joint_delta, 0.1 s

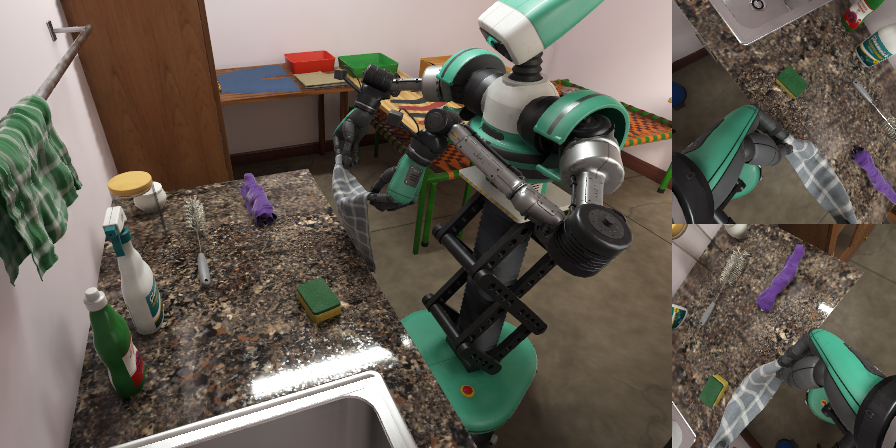R joints 74 54 -57 130 66 -91 154, 456 -94 333, 34 71 -61, 37 -70 -61, 0, tips 14 42 124, 22 48 125, 3 48 126, -13 47 121, -28 49 109. L joints 74 53 -57 130 65 -92 156, 456 92 333, 35 -70 -62, -34 -71 61, 0, tips 15 -43 124, 22 -50 126, 7 -48 125, -13 -47 121, -27 -49 110. Torso joints 296. Base. Camera 789 843 826, -26 -78 -57, -95 32 -1

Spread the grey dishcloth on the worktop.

R499479492455484511476500t507538478i496478488m503488494r500501500l500501500 L500480493455485511474500t505463478i496523488m499509495r500500500l500500500
